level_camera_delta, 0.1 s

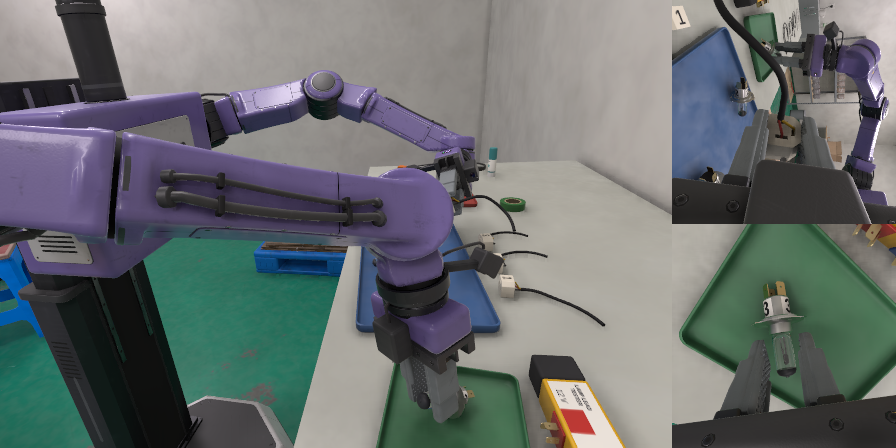R 80 339 311, 14 99 -6, 52 -12 -84, 28. L 189 241 648, -31 22 -93, -36 -93 -10, 29. Camera 382, -3 38 92, 100 7 0

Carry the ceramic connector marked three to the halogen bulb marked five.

R495482505500501499500 L500500500500500500472
